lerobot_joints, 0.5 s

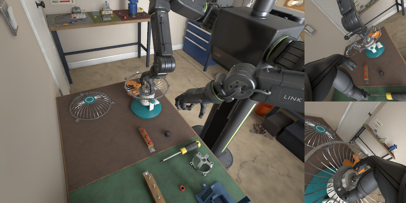R joints 117 10 -141 109 97 -77 167, 449 -147 146, 0 0 -100, 14 -99 0, 64, tips 13 1 105, 20 77 106, 5 78 105, -8 34 54, -18 33 49. L joints 118 64 -118 126 99 -43 -2, 431 152 258, 0 0 -100, -50 87 0, 66, tips 13 0 105, 20 -78 106, 5 -78 105, -8 -34 56, -18 -33 50. Torso joints 735. Base. Camera 740 428 651, -36 -64 -68, -89 44 6
{"right_j1.pos": 117.4, "right_j2.pos": 9.6, "right_j3.pos": -140.6, "right_j4.pos": 109.0, "right_j5.pos": 97.4, "right_j6.pos": -76.9, "right_j7.pos": 166.5, "right_grip.pos": 79, "right_thumb_x.pos": 12.5, "right_thumb_y.pos": 0.9, "right_thumb_z.pos": 104.8, "right_index_x.pos": 19.7, "right_index_y.pos": 77.3, "right_index_z.pos": 105.6, "right_middle_x.pos": 5.5, "right_middle_y.pos": 77.5, "right_middle_z.pos": 105.3, "right_ring_x.pos": -8.1, "right_ring_y.pos": 33.5, "right_ring_z.pos": 54.0, "right_little_x.pos": -17.6, "right_little_y.pos": 32.8, "right_little_z.pos": 49.2, "left_j1.pos": 118.2, "left_j2.pos": 63.7, "left_j3.pos": -118.3, "left_j4.pos": 126.5, "left_j5.pos": 99.1, "left_j6.pos": -43.5, "left_j7.pos": -1.7, "left_grip.pos": 82, "left_thumb_x.pos": 13.1, "left_thumb_y.pos": -0.1, "left_thumb_z.pos": 105.0, "left_index_x.pos": 19.7, "left_index_y.pos": -78.4, "left_index_z.pos": 105.8, "left_middle_x.pos": 5.3, "left_middle_y.pos": -78.4, "left_middle_z.pos": 105.3, "left_ring_x.pos": -8.1, "left_ring_y.pos": -34.1, "left_ring_z.pos": 55.7, "left_little_x.pos": -17.7, "left_little_y.pos": -32.7, "left_little_z.pos": 50.0, "t1.pos": 735.1, "forward.pos": 0.0, "left.pos": 0.0, "turn_left.pos": 0.0}

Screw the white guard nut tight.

{"right_j1.pos": 120.1, "right_j2.pos": 27.2, "right_j3.pos": -144.4, "right_j4.pos": 130.4, "right_j5.pos": 47.1, "right_j6.pos": -62.4, "right_j7.pos": 131.7, "right_grip.pos": 79, "right_thumb_x.pos": 12.2, "right_thumb_y.pos": 1.2, "right_thumb_z.pos": 104.8, "right_index_x.pos": 20.2, "right_index_y.pos": 78.0, "right_index_z.pos": 105.6, "right_middle_x.pos": 5.4, "right_middle_y.pos": 78.1, "right_middle_z.pos": 105.3, "right_ring_x.pos": -8.1, "right_ring_y.pos": 33.9, "right_ring_z.pos": 55.4, "right_little_x.pos": -17.5, "right_little_y.pos": 33.3, "right_little_z.pos": 49.1, "left_j1.pos": 118.2, "left_j2.pos": 63.5, "left_j3.pos": -118.3, "left_j4.pos": 126.4, "left_j5.pos": 99.1, "left_j6.pos": -43.5, "left_j7.pos": -1.6, "left_grip.pos": 82, "left_thumb_x.pos": 13.0, "left_thumb_y.pos": -0.7, "left_thumb_z.pos": 105.0, "left_index_x.pos": 19.7, "left_index_y.pos": -78.0, "left_index_z.pos": 105.8, "left_middle_x.pos": 5.3, "left_middle_y.pos": -78.4, "left_middle_z.pos": 105.3, "left_ring_x.pos": -8.1, "left_ring_y.pos": -34.1, "left_ring_z.pos": 55.8, "left_little_x.pos": -17.6, "left_little_y.pos": -32.7, "left_little_z.pos": 50.0, "t1.pos": 734.9, "forward.pos": 0.0, "left.pos": -0.1, "turn_left.pos": 0.0}
